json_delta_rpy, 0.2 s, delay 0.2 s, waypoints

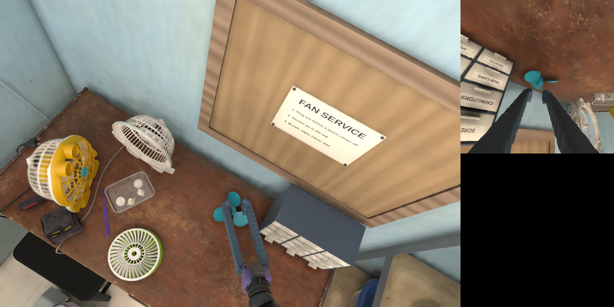R 913 -339 829, 70 49 -52, -57 82 0, 39. Camera 586 -291 1886, 43 6 -90, 48 -86 16

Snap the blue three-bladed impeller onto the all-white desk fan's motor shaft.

{"arm": {"position": {"x": 0.7, "y": 0.1, "z": -2.3}, "rotation": {"roll": -0.2, "pitch": 0.1, "yaw": -0.5}}}
